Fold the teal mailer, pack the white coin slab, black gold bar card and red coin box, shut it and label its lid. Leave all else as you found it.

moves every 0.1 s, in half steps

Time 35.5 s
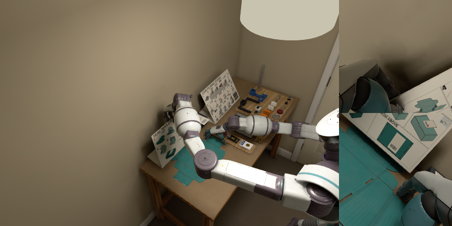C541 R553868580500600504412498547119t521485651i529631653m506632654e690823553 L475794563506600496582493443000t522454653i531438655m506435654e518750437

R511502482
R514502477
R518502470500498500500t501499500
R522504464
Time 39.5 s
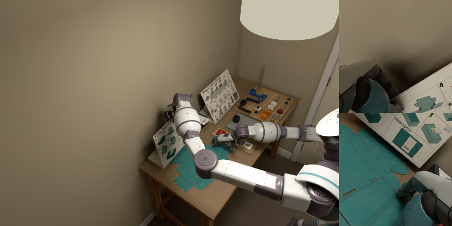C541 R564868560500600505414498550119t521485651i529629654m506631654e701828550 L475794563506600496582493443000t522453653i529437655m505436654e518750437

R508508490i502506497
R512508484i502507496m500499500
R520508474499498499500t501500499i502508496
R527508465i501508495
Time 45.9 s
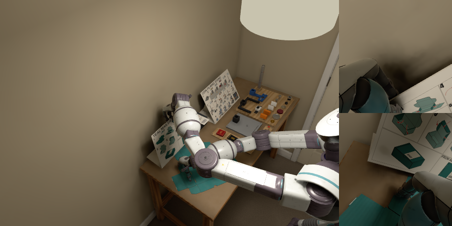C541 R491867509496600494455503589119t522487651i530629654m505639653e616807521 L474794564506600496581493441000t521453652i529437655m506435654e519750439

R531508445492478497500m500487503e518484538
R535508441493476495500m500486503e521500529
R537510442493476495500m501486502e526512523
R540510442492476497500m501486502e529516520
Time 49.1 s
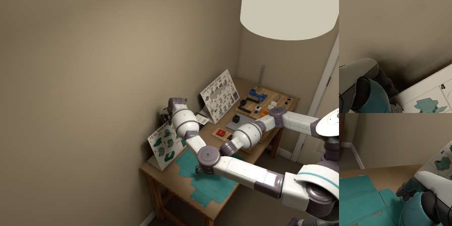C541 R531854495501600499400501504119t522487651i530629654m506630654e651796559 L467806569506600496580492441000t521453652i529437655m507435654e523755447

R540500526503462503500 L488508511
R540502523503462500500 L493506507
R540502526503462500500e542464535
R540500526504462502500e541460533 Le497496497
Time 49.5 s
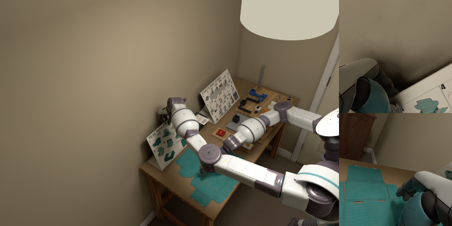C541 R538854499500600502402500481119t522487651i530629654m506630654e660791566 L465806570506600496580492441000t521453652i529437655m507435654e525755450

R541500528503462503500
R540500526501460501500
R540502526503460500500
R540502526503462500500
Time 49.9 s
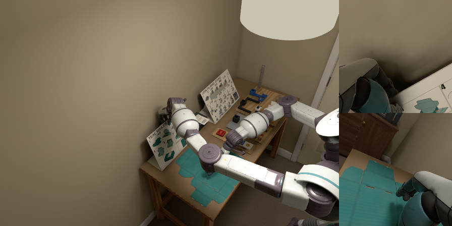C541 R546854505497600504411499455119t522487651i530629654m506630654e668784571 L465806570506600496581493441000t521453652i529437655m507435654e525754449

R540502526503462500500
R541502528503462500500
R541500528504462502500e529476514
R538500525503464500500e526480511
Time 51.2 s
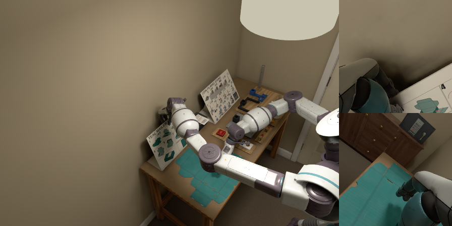C541 R557854512493600506433500426119t522487651i530629654m506630654e677777575 L465806570506600496581493441000t521453652i530435655m507434655e525754450

hold
Lt500500499i500500499m500499499
Lt500501500i500499500
Lt500505500i499495500m500495500
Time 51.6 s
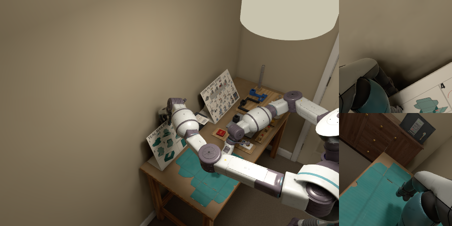C541 R557854512494600506433500426119t522487651i530629654m506630654e677777575 L465807570506600496580493441003t521455652i530434655m507432654e525755449

Lt500509501i500488499m500489500
Lt500511501i500485499m500486500
Lt500507501i501486499m499491500
Lt500502500i500494500m499497500
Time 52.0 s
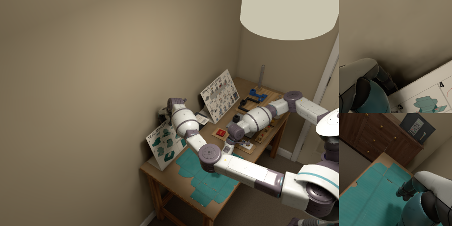C541 R557854512493600506433500426119t522487651i530629654m506630654e677777575 L465807570506600496581493441026t521465653i530419654m506419654e525755449

Li500500501
hold
Li500502500
L500494500
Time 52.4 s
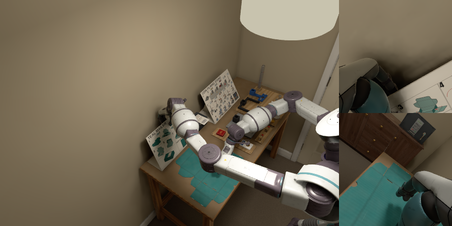C541 R557854512493600506433500426119t522487651i530629654m506630654e677777575 L465807570506600496581493441025t521465653i529419655m506420654e525755449

L497482503
L497452503
L500414500
L514404482501506501500
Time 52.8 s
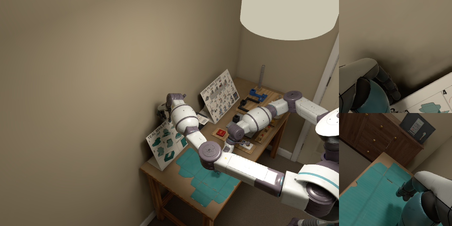C541 R557854512494600506433500426119t522487651i530629654m506630654e677777575 L465795570506600496580493441025t521465653i530420654m506420654e525750450

L535428452503514503500e454478420
L552466423503522503500e437502377
L563484405503528503500e438514360
L569492400504530502500e449520360
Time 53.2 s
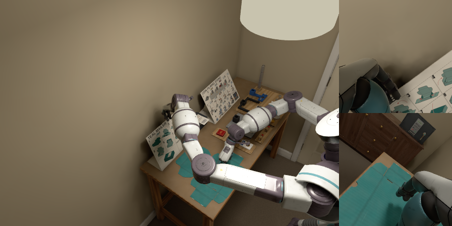C541 R557854511494600506433500426119t522487651i530629654m506630654e677778575 L476787556501600498570498429025t521465653i530420654m506420654e515749430

L573494402504532502500e460518364
L565494417503528500500
L541502450
L514502482
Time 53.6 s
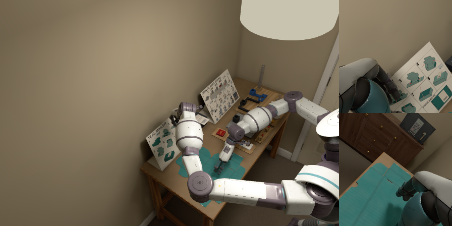C541 R558854511493600506433500426119t522487651i530629654m506630654e677777575 L486786542499600501559501420025t521465653i530420654m506420654e509752408

hold
hold
hold
L501498499500502500500
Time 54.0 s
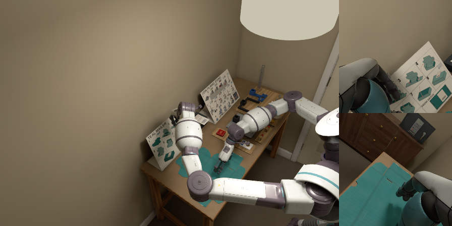C541 R557854512494600506433500426119t522487651i530629654m506630654e677777575 L486786542500600500559500419025t521465653i530420654m506420654e509752408

Li500499500
Lt500508502i499489503m500507495
L499502501t500525503i497471503m501521477
Lt500540501i494460500m502523458
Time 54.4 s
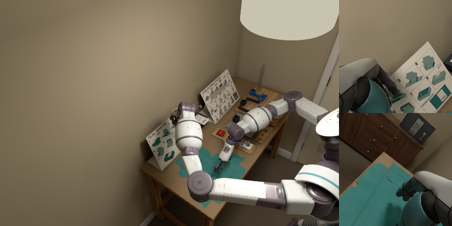C541 R557854512494600506433500426119t522487651i530629654m506630654e677777575 L486786542500600500559500419042t521480656i528400658m506435640e509752408

Lt501540497i493464495m503515452
Lt501527496i495478495m502506466
Lm501503485
Lm500502492
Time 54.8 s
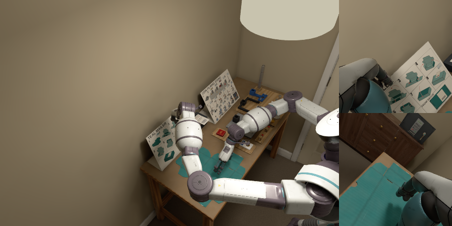C541 R557854512493600506433500426119t522487651i530629654m506630654e677777575 L486786542500600500559500419084t522513652i522372653m509446598e509752408

Lm500500495
hold
hold
hold
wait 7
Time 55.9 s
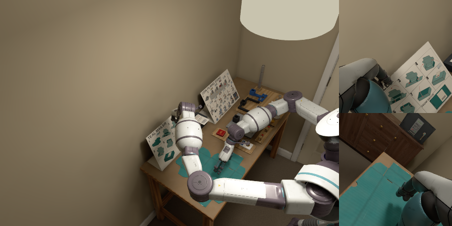C541 R557854512494600506433500426119t522487651i530629654m506630654e677777575 L486786542500600500559500419085t522514652i522371653m509445593e509752408

L513522464501514501500t500493501i500503501
L525542426503528500500t500490502i500506502
L530558400503534500500t500487501i500509502e490534379
L532554398504536499500t500489500i500510501e496528382
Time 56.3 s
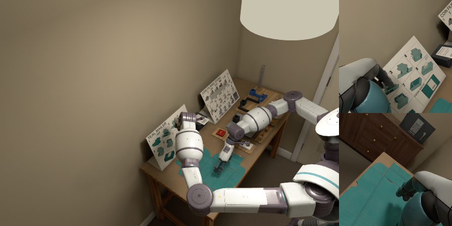C541 R557854512494600506433500426119t522487651i530629654m506630654e677777575 L490793531499600501546501411073t522504654i522377655m509445593e507756394

L533554403503536500500t500490500i500510500e503526387
L534558407501538499500t499490500i499510500e507526391
L534556407501538499500t500491499i500510499e512520394
L533560405501536499500t500490494i500511497e515518397
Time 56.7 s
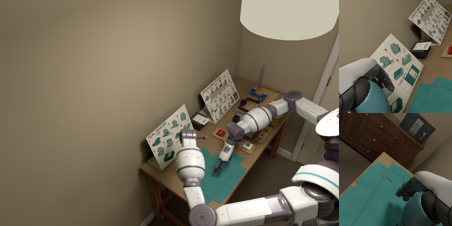C541 R557854512494600506433500426119t522487651i530629654m506630654e677777575 L498805510499600503519504402051t522490653i522392655m509445593e508761372

L536558405503536497500t501489487i500510493e519514402
L539560408503536497500t502490484i501509488
L543564413501536499500t501495489i502509484
L545568419501534499500t501495491i501503492
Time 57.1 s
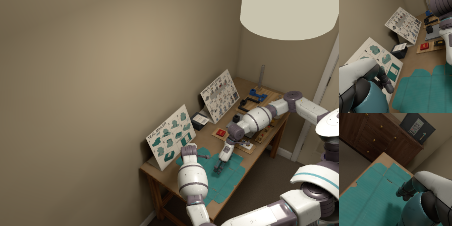C541 R557854512493600506433500426119t522487651i530629654m506630654e677777575 L505817492499600506495506400032t523478637i524406639m509445593e513764353

L549574426500534497500i502503493
L550574430502534496500t501495496i500500502m500500499
L554578435502532496500t501493498i501506501m500500497
L556580436503530497500t500501500i500502498m500501500e521506457
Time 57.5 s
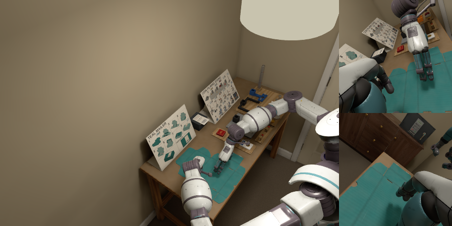C541 R557854512493600506433500426119t522487651i530629654m506630654e677777575 L516831479502600507474507404025t524472633i524409639m509445592e517766341

L558582439501532499500t500500503i501505497m500500499
L557580441501532499500t500504501i500499497m500500501
L558582442500530497500
L557580443502530496500i500498499m500500501
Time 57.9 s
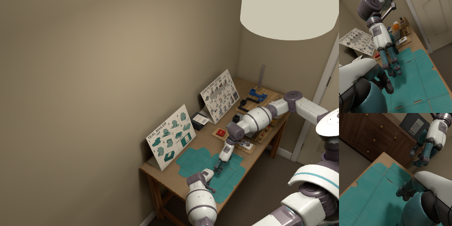C541 R557854512493600506433500426119t522487651i530629654m506630654e677777575 L528847467504600508454509412028t524475634i525409636m509446592e521768334

L555578442503530497500
L551574446501528499500
L534548463500518500500
L515520487499508499500
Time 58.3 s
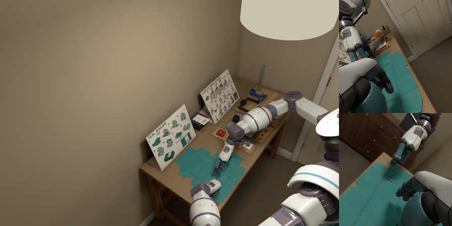C541 R557854512493600506433500426119t522487651i530629654m506630654e677777575 L536859458506599509441510420028t524476634i525409635m509446593e524771330

hold
hold
hold
hold
hold
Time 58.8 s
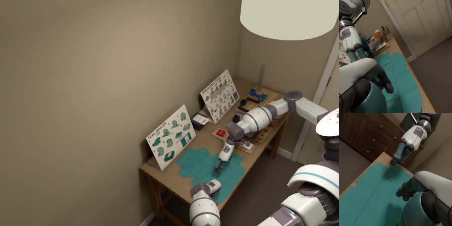C541 R557854512494600506433500426119t522487651i530629654m506630654e677777575 L536859458506599508440510421028t524476634i525409635m509446593e524771330

L500498500
hold
hold
hold
R501536501500498500500 L509534498500498500500
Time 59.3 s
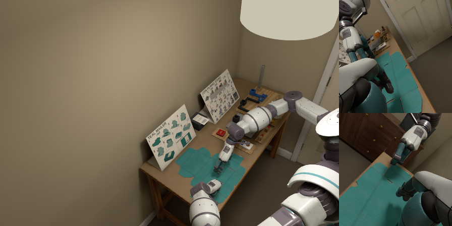C541 R557854512493600506433500426119t522487651i530629654m506630654e677777575 L536859458506599508440510420028t524476634i525409635m509446593e524771330

R503568503500496500500 L514564495500496500500e500516508
R504578502 L513574496
R499552501500498500500 L501548501501498501500
R499536501 L500532500
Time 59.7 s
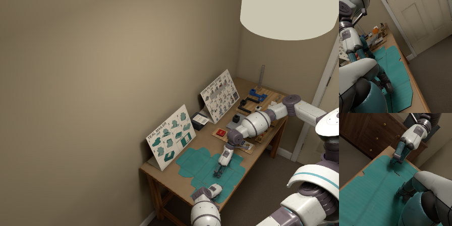C541 R557867512494600505435500424119t522487651i530629654m506630654e676784573 L538871458506599508442510419028t524476634i525409635m509446593e524775332

R501532499 L501526499
R504526502
L500512500
Rt501500501i500501500
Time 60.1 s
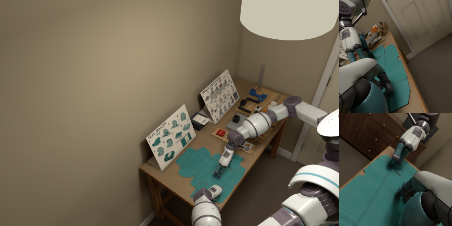C541 R558868512491600505435498424119t520486651i530629654m505630653e677786572 L538872457505600508442510419027t523475632i525409635m509446593e524776332

Rm501501502
R501522501
Rt502501500i500501500m501502502 L505508506t501501502
R503524503 L513502515
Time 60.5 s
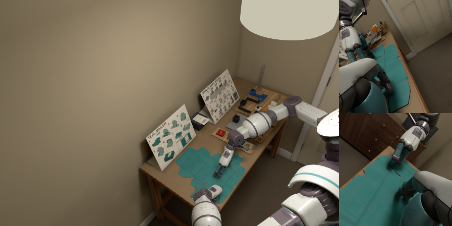C541 R558868512491599505435497424119t520485651i530630653m505629654e677786573 L539872458505600508442509419027t523475632i525409635m509446593e524776332

L517500522
Rm502502501 L514500522t501501502
Rt503502501i500501500 L508500515
L507502510
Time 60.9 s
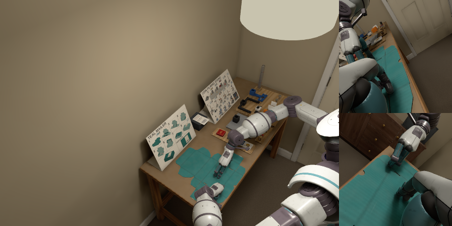C541 R557867512491599505435497424119t521485651i530629654m506630654e678786573 L541872460505600508442510419030t525477635i525409635m509446593e523777334

Rt502503502 Lt500499499
Lt500498499
Rm501503501 Lt500497498
Rt502503501
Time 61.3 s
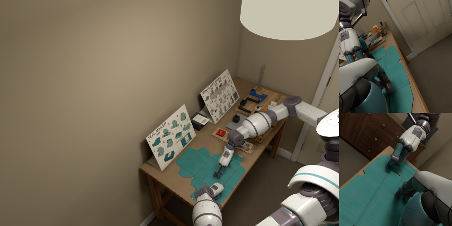C541 R557867512491599505434498425119t521486652i530630653m506630654e678786573 L541872460505600508442510419031t525478635i525409635m509446593e523777334

Lt500496498
L504502504
L505498506t500495497
Rt503502501 L504492507
R504526499t503503501 L505486509t500495497
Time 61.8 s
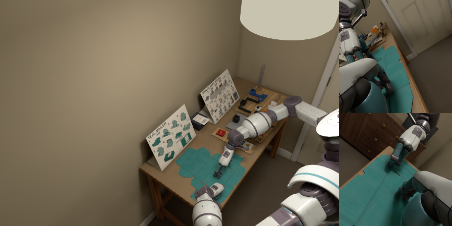C541 R558867512491599505435497424119t521486652i530630653m506630655e678786573 L541871460506599508442510419030t525477634i525409635m509446593e523777334

Rm500503501 L505484509t499495497
L507482510t499495497
L507482510t499494497
L497484500
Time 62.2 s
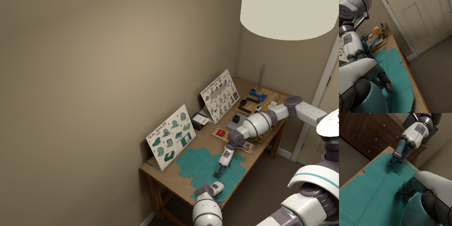C541 R558867512491599505435497424119t521485651i530630653m506630655e678786573 L541868460506599508442510419029t525476634i525409635m509446593e523776333

Rm500504501 L486492488t499494497
L484516488
Rt504504501 L488536492t500502501e500504503
Rt504503501 L500536503t500504502
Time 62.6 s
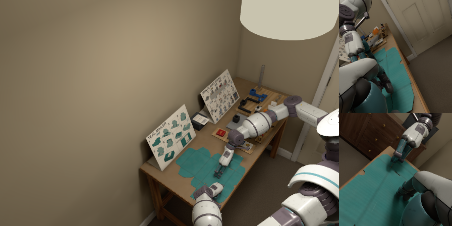C541 R558867512491599505435498424119t521486652i530630653m506631655e678786573 L540870458506599508442510419024t524471631i525409635m509446593e524776332

R501526499 L505516512
L511504515
Rm500503500 L508500512
L505490509
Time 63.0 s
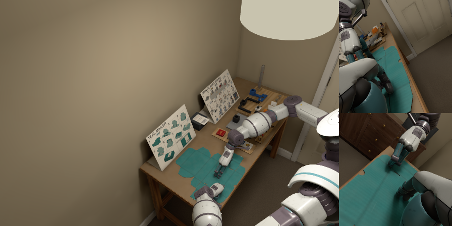C541 R558867512491599504435497424119t521486651i530630653m506630655e678786573 L541872460506599508442510419029t524476634i525409635m509446593e523777334

Rt504504501 L505482509
Rm500503500 L507472510
Rt504505502 L509468513
Rt505506502 L513468518t501497499
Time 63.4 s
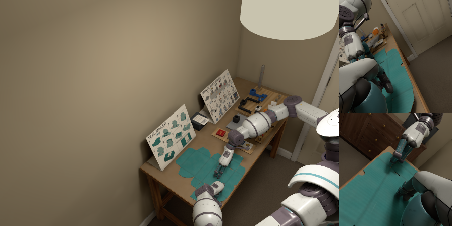C541 R558868512491599505435498424119t521485651i530630653m506630654e678786573 L542867461506599508442510419030t524477634i525409635m509446593e523775334

Rt505507502 L516472521
L520476525t501496498
Rt505507502 L523482528
Rt505508502 L527490532
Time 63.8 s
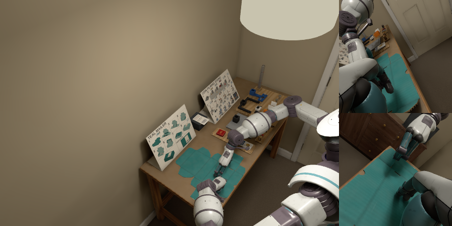C541 R558868512491599505435498424119t521486651i530630653m506631654e678785573 L545861465505600508442510419028t524475632i525409635m509446593e522774335

L528498534
Rt505507501 L528504534
Rt505505501 L521504532t501500501
L523506531t500501501e490510528
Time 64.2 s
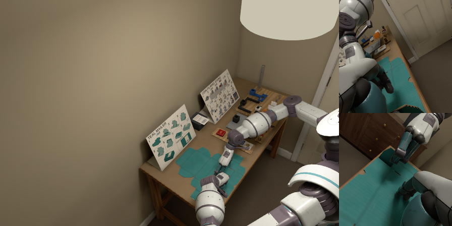C541 R558867513492600505435498424119t522487651i530630653m506632654e677785573 L550860470506599508442510419026t525473632i525409635m509446593e520778341

L521512529
Rm500501502 L520516528
Rm501500502 L517522525
L515528519
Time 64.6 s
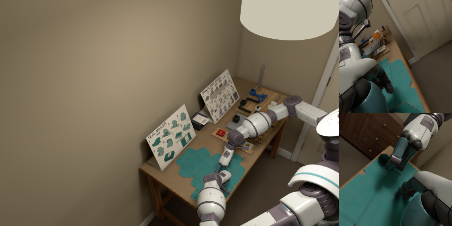C541 R558867513491599505435498424119t522488652i530630653m506632654e677785573 L555863476506599508442510419027t525474633i525409635m509446593e519781346

L512532516t499501501
L508532512
Rm500500501 L505530509
L501520504
